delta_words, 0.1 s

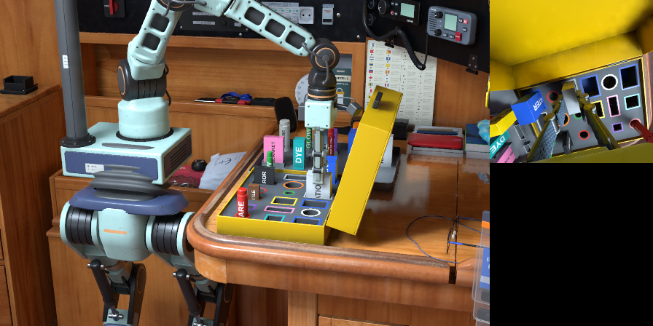R 168 621 1654, 0 100 0, -26 0 -96, 26. Base. Camera 720, 0 34 94, 100 1 0

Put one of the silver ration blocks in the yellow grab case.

R down 4 close 5
